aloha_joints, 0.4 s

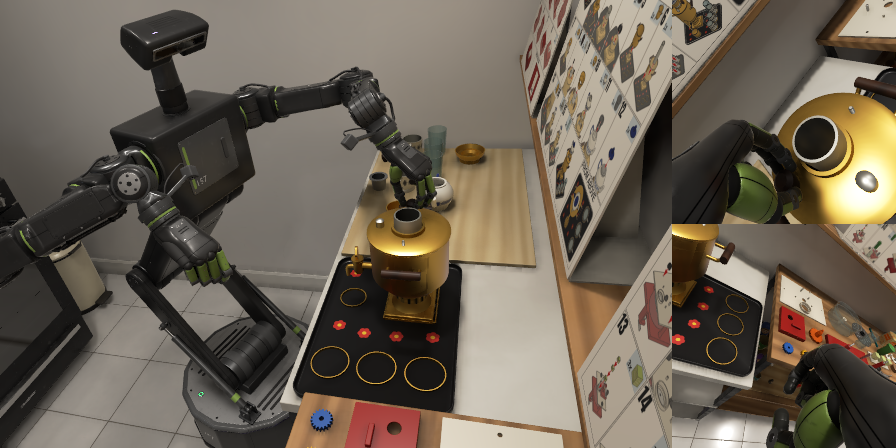R joints 98 81 -76 133 -102 83 -128, 391 -300 257, 0 0 -100, 100 0 0, 8, tips 17 31 106, 18 64 108, 7 43 74, -10 41 66, -22 39 60. L joints 97 26 -83 83 66 -81 56, 603 94 251, -2 1 -100, -100 2 2, 18, tips 17 -32 124, 24 -62 125, 6 -68 125, -10 -40 61, -21 -40 55. Torso joints 376. Base. Camera 1024 -708 827, -51 65 -56, 83 55 -12
[1.695, 0.461, -1.450, 1.448, 1.144, -1.407, 0.971, 0.19, 0.017, -0.032, 0.124, 0.024, -0.062, 0.125, 0.006, -0.068, 0.125, -0.010, -0.040, 0.061, -0.021, -0.040, 0.055, 1.719, 1.420, -1.319, 2.319, -1.787, 1.444, -2.242, 0.08, 0.017, 0.031, 0.106, 0.018, 0.064, 0.108, 0.007, 0.043, 0.074, -0.010, 0.041, 0.066, -0.022, 0.039, 0.060, 0.376, 0.000, 0.000, 0.000]

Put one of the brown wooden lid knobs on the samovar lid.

[1.647, 0.524, -1.381, 1.432, 1.278, -1.260, 0.552, 0.04, 0.015, -0.039, 0.123, 0.023, -0.059, 0.125, 0.006, -0.065, 0.124, -0.010, -0.041, 0.057, -0.021, -0.041, 0.052, 1.717, 1.422, -1.319, 2.317, -1.787, 1.442, -2.245, 0.08, 0.017, 0.031, 0.107, 0.018, 0.063, 0.108, 0.007, 0.043, 0.074, -0.010, 0.041, 0.066, -0.021, 0.039, 0.060, 0.376, 0.000, 0.000, 0.000]
